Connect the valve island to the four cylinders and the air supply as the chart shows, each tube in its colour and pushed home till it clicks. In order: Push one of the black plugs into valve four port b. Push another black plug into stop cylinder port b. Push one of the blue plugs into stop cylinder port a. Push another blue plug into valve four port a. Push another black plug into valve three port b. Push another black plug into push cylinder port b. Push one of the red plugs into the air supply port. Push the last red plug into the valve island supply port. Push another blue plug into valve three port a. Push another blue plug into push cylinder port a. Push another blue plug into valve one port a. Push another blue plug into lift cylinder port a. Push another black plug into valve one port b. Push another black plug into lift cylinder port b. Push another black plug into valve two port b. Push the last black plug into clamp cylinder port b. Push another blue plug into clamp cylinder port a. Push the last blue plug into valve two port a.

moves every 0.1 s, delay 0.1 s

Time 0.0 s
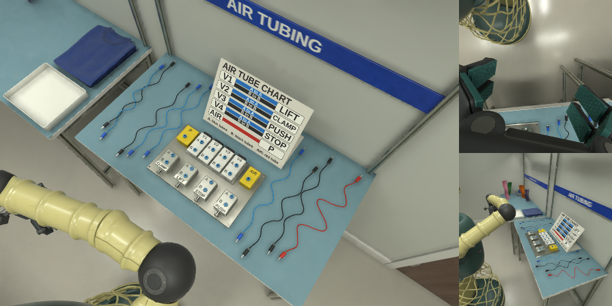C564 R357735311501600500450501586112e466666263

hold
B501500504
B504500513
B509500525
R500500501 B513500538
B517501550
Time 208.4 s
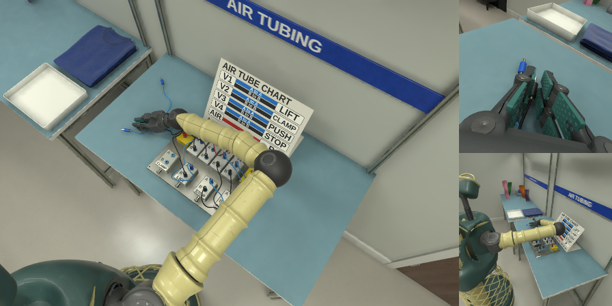C564 R399786423416550519522500597012e530708338

R505447486501486488500e490446493
R507449480501481484500e487444492
R510456473502479480500e483443491
R512464467503478478500
R514471461505479477500
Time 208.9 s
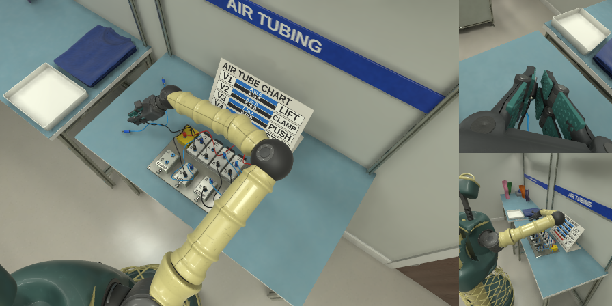C564 R403761413429571498492495600012e524680333

R516478457507480476500e483446481
R519485456509481475500e484449478
R521490457510482474500e482450476
R523494460511484474500e480451474
R524496463512485474500e477452473
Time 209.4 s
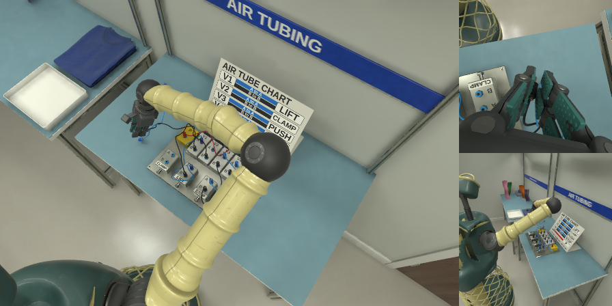C564 R412753392464593492458492591012e518658323

R526498468513485474500e474453472
R528500473515485474500e471455472
R526502478516485474500e467457474
R522503482517486476500e461459477
R515507486518487479500e457465482
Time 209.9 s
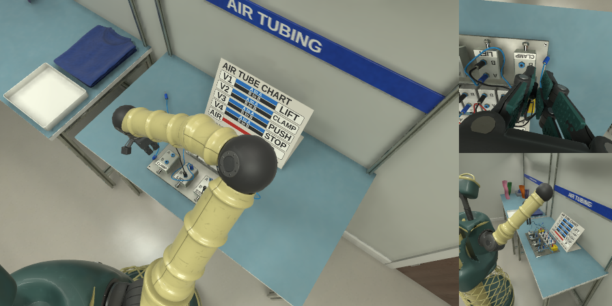C564 R427753375513598517430497572012e501631306

R509512488517488483500e456472491
R504518491511492488500e464485503
R501521496506496494500e475496512
R500517499502498498500
R500508500
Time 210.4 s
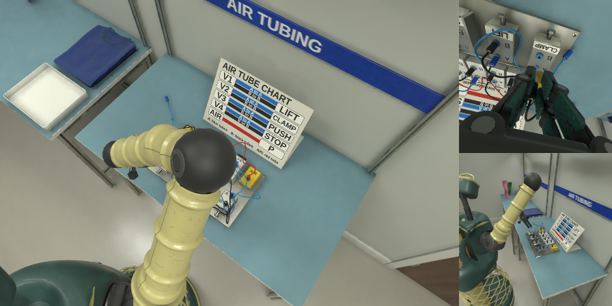C564 R431761371530587540420500560012e485624308

R500502499
hold
hold
R499500500
R500500499
R500504499
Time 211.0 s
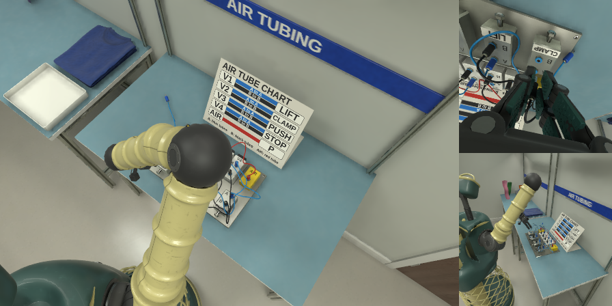C564 R431762371530587540420500560012e485624308

R500510500
R499516500
R499519500
R499517499
R499513499
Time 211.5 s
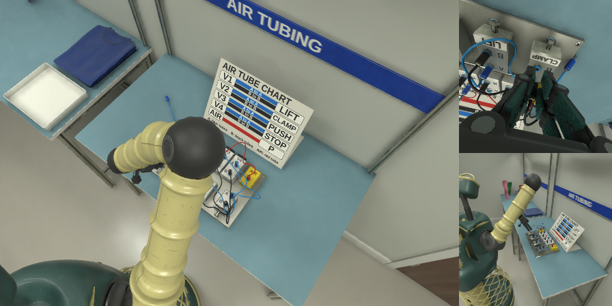C564 R431769371530587540420501560012e482626313

R500510499e500506509
R500507500
R500506500
R499506500
R499504500
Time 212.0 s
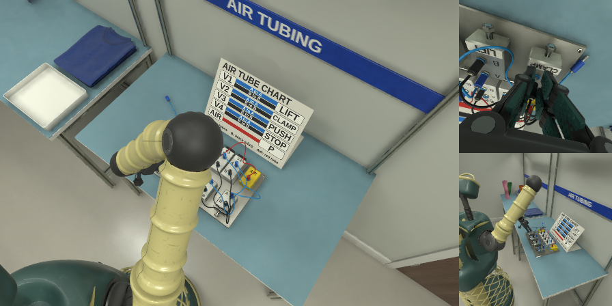C564 R431774371530587540420500560012e481629318

hold
hold
R500505500
R500508500
R499510500
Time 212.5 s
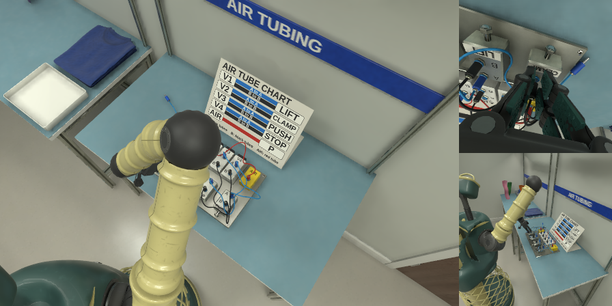C564 R431776371530587540420500560012e480629319

R499510500
R500511500
R500509500
hold
hold
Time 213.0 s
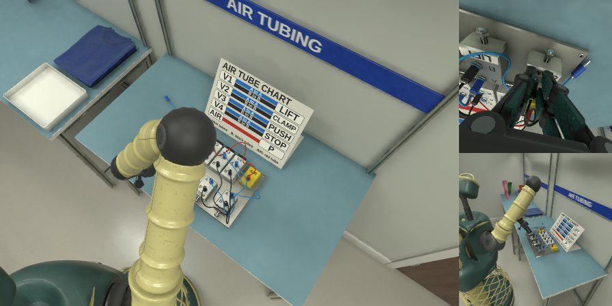C564 R431778371531585541420500560012e477630322

R500502499
R500497499
R500496499
hold
hold
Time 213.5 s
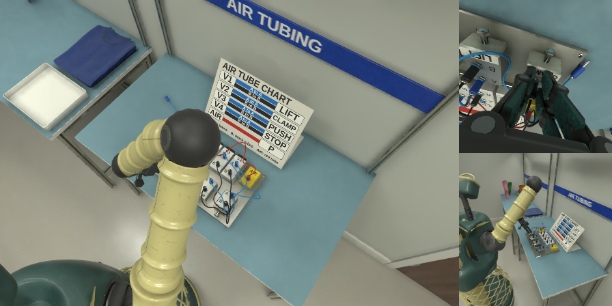C564 R431777371529587539420500560012e479630320

R499501499
R499506499e498505507
hold
R500506500
hold
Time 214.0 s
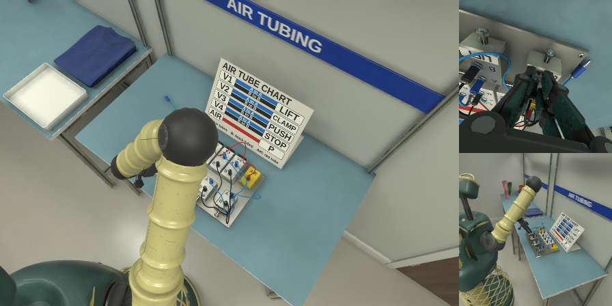C564 R431778371531586541420500560012e478631322

hold
R500503499
R500500499498500501514
R500499499498500501511
hold
hold
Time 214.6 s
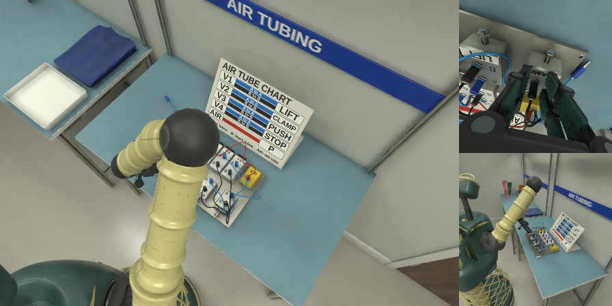C564 R431777370530587539420501560023e479630321

R499499500
R499494499
R498486497
R496470495
R494454494498501500500e514480464
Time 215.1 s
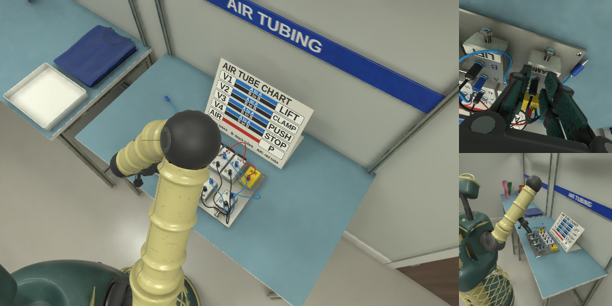C564 R430773370530587539420501560023e480626315

R494445496496502501500e523483461
R496443500493503502500e527490465
R497445509487505504500e531501478
R495450516481506507500e534514496
R493460521477507511500e532524514
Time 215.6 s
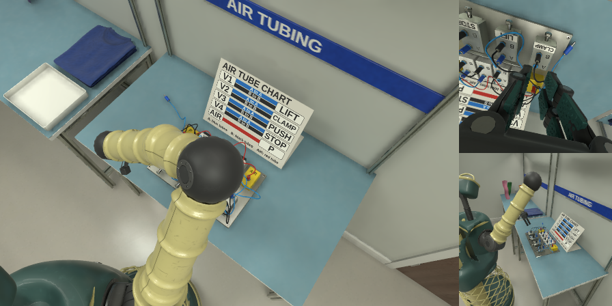C564 R427744371527593525423506564023e495624300

R492471524474508515500e527531527
R490483524474507518500e523536535
R489493523475507520500e521540538
R489506520477506521500e521545538
R490519518479505523500e523551536
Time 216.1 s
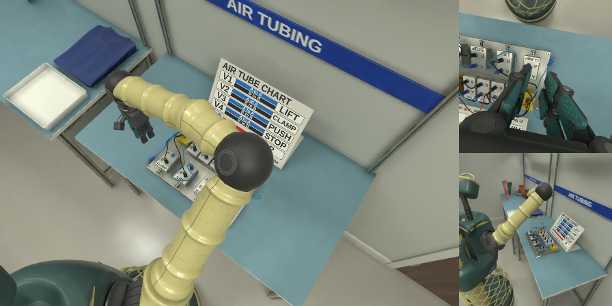C564 R422732382496598479429512569023e508643317

R492534515483504523500e526555533
R494545511486503522507e527557529
R496554506489503520500e524556525
R498558503491502516500e520554521
R500557501493502512500e514546517
